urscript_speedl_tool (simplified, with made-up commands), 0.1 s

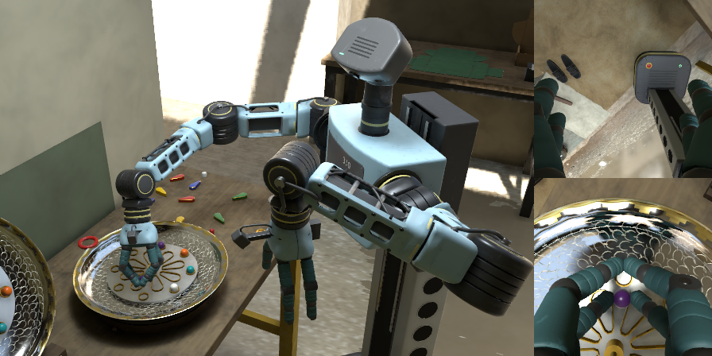R -283 804 918, 5 90 -43, -100 1 -9, 0, tips 19 -6 131, 19 7 131, -19 14 131, -19 -16 131. L 40 585 653, 0 100 0, -27 0 96, 112, tips 19 66 131, 19 -66 131, -19 -66 131, -19 66 131. Base. Camera 919, 0 50 87, 100 -1 0

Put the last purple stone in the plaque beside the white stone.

right: speedl(in_tool([-0.002, 0.005, 0.024, 0.00, 0.00, 0.00]), a=5)
right: rq_move(255)
right: set_thumb([0.000, 0.000, 0.000])
right: set_index([0.000, 0.000, 0.000])
right: set_middle([0.000, 0.000, 0.000])
right: set_ring([0.000, 0.000, 0.000])
left: speedl(in_tool([0.000, 0.000, 0.000, 0.00, 0.00, 0.00]), a=5)
left: rq_move(0)
left: set_thumb([0.000, 0.000, 0.000])
left: set_index([0.000, 0.000, 0.000])
left: set_middle([0.000, 0.000, 0.000])
left: set_ring([0.000, 0.000, 0.000])
set_base([0.000, 0.000, 0.00])
